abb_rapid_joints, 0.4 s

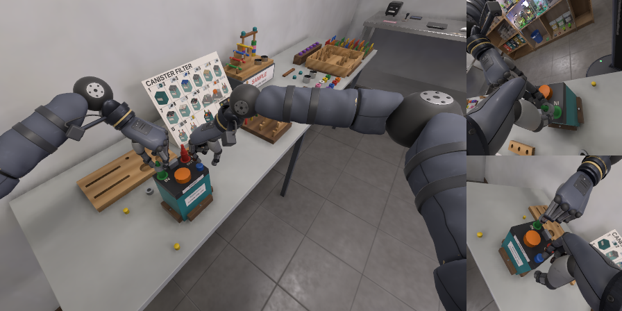R joints 92 25 -97 92 99 -47 -11, 534 30 192, -1 0 -100, 28 96 0, 17, tips 15 24 124, 15 70 125, 7 43 74, -10 40 66, -22 39 60. L joints 71 41 -62 85 108 -88 -65, 523 162 201, 0 0 -100, 29 96 0, 11, tips 16 -29 124, 16 -64 125, 6 -45 62, -10 -42 56, -22 -42 51. Torso joints 769. Base. Head -6 46. Camera 131 -8 622, 69 -7 -72, -10 -99 0
T_ROB_R: MoveAbsJ [92.3,25.4,-97.0,91.8,98.6,-47.3,-10.5], vmax, fine, tool0;
T_ROB_R: g_MoveTo 17.3;
T_ROB_R: Set_thumb [15.2,24.2,124.3];
T_ROB_R: Set_index [15.1,69.7,125.1];
T_ROB_R: Set_middle [6.6,43.4,74.4];
T_ROB_R: Set_ring [-10.1,39.9,65.8];
T_ROB_R: Set_little [-21.7,38.8,59.6];
T_ROB_L: MoveAbsJ [70.7,41.3,-62.2,85.0,108.0,-88.1,-65.0], vmax, fine, tool0;
T_ROB_L: g_MoveTo 11.3;
T_ROB_L: Set_thumb [15.8,-28.5,124.4];
T_ROB_L: Set_index [15.5,-64.1,125.4];
T_ROB_L: Set_middle [6.4,-45.4,62.4];
T_ROB_L: Set_ring [-9.9,-42.1,56.0];
T_ROB_L: Set_little [-21.8,-42.0,50.7];
Set_torso [768.9];
Set_base [0.0,0.0,0.0];
Set_head [-5.7,45.8];

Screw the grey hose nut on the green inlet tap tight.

T_ROB_R: MoveAbsJ [92.3,25.5,-97.0,91.9,98.5,-47.3,-10.4], vmax, fine, tool0;
T_ROB_R: g_MoveTo 17.6;
T_ROB_R: Set_thumb [15.5,25.0,124.3];
T_ROB_R: Set_index [15.0,69.7,125.0];
T_ROB_R: Set_middle [6.5,43.4,73.7];
T_ROB_R: Set_little [-21.5,38.7,59.6];
T_ROB_L: MoveAbsJ [70.0,43.0,-61.7,87.7,106.7,-84.9,-59.4], vmax, fine, tool0;
T_ROB_L: g_MoveTo 12.5;
T_ROB_L: Set_thumb [15.8,-26.8,124.5];
T_ROB_L: Set_index [15.4,-65.9,125.5];
T_ROB_L: Set_ring [-10.0,-42.3,55.9];
T_ROB_L: Set_little [-21.3,-41.6,51.0];
Set_head [-5.9,45.7];
